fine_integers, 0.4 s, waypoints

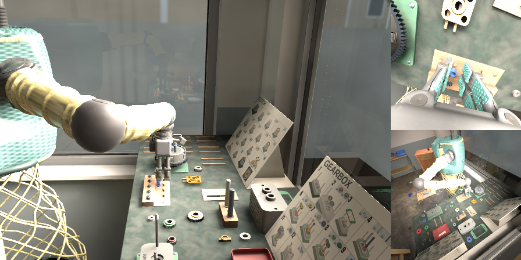R 474 -408 54, -1 0 -100, -46 -89 1, 25. Base. Camera -70 -1436 640, 52 79 -33, 84 -54 3
47420,-40842,5416,30442,-7485,-141,2461,0,0,0

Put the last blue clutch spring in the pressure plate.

47460,-40790,3977,30447,-7487,-132,2459,7,3,1
